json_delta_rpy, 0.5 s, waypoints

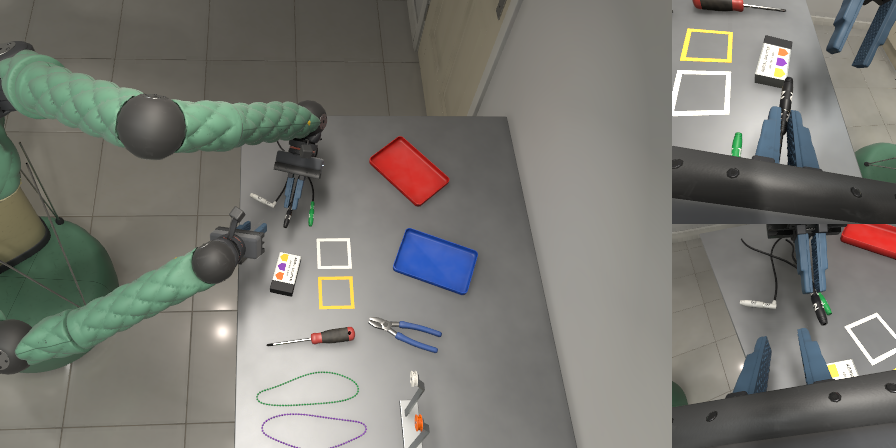R 640 509 109, -36 72 -60, 77 59 24, 30. L 626 624 85, 52 -63 -58, -77 -64 -1, 9. Camera 1290 106 1505, -34 35 -87, 62 78 7

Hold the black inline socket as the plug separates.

{"right": {"position": {"x": -4.9, "y": 22.7, "z": 4.7}, "rotation": {"roll": 0.1, "pitch": 0.0, "yaw": -0.1}}, "left": {"position": {"x": -20.5, "y": -42.2, "z": 3.8}, "rotation": {"roll": -0.1, "pitch": 0.2, "yaw": -2.6}, "grip": 0.00}}
